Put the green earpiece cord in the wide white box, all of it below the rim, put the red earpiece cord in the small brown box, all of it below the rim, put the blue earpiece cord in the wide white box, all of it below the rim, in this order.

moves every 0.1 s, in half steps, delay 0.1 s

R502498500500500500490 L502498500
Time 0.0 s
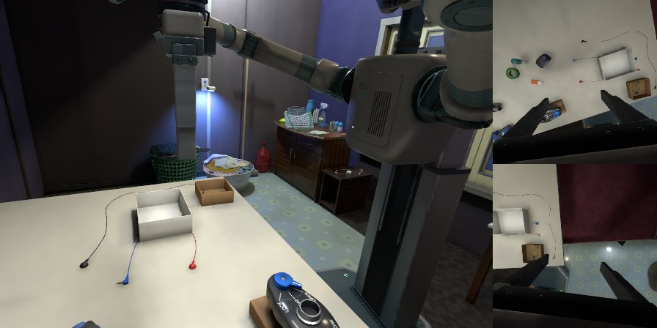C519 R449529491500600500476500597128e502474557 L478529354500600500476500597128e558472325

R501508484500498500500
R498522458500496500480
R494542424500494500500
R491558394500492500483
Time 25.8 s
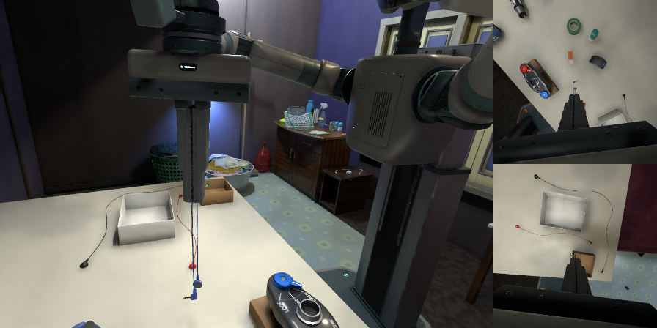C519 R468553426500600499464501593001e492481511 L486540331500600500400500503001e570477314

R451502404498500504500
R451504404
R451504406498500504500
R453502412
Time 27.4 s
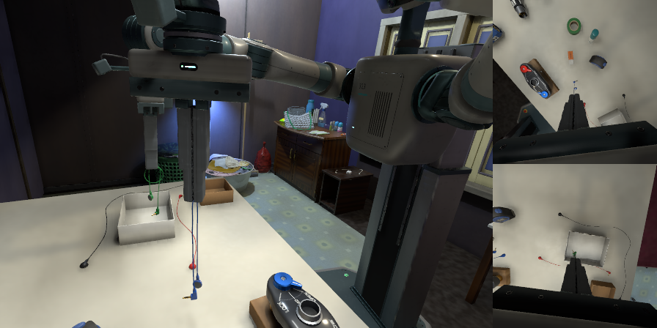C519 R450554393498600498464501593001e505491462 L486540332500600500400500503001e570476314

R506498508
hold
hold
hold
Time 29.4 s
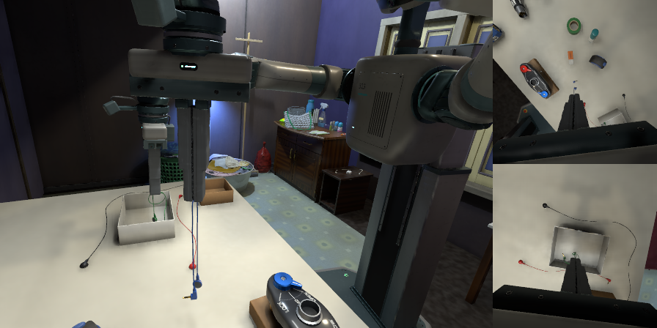C519 R448575402497600498464501593001e498500474 L486540332500600500400500503001e570476314

R488546549
R490548547
R490548547
R490542545e489522527
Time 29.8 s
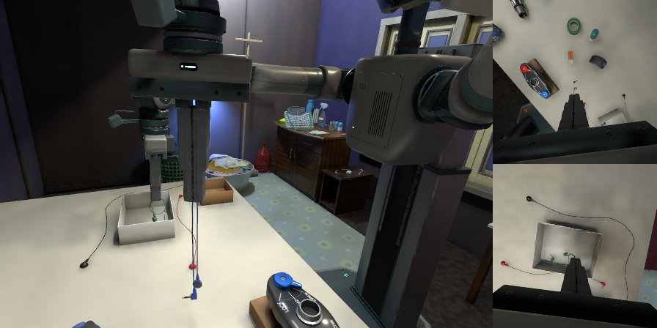C519 R446583410497600498464501593001e494504482 L486540332500600500400500503001e570477314

R490536541e491518522
R495522528
R499510516
hold
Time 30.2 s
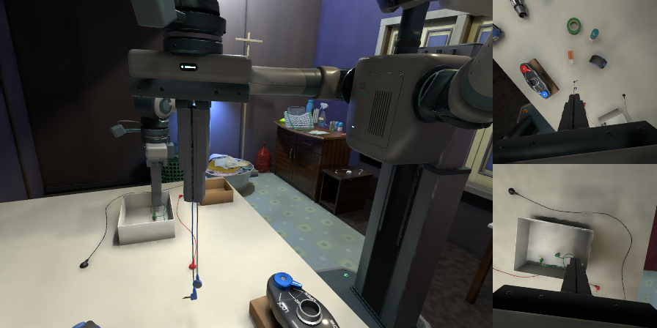C519 R444589416497600497464501593001e492507488 L486540332500600500400500503001e570476314

hold
hold
hold
hold
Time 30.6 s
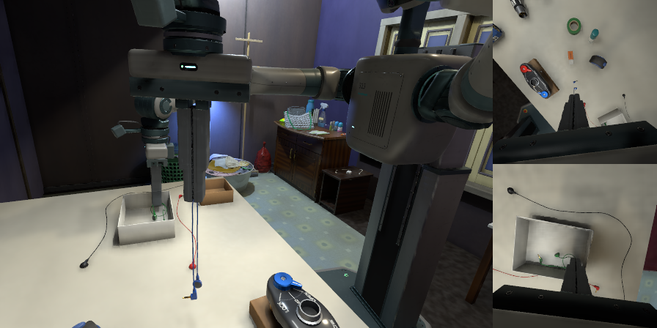C519 R444589416497600498464501593001e492507488 L486540332500600500400500503001e570476314

R500498502
hold
hold
hold
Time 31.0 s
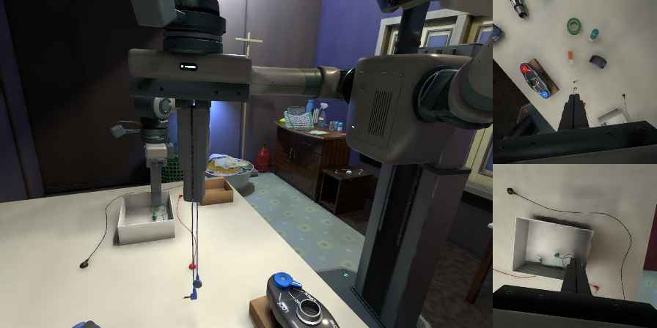C519 R444589416497600498464501593001e492507488 L486540332500600500400500503001e570476314

hold
hold
hold
hold
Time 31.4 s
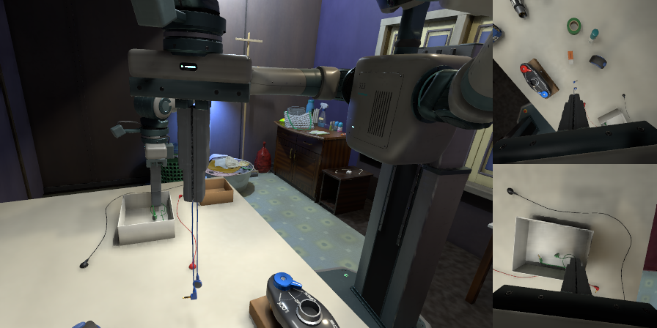C519 R444589416497600498464501593001e492507488 L486540332500600500400500503001e570476314

hold
hold
hold
hold
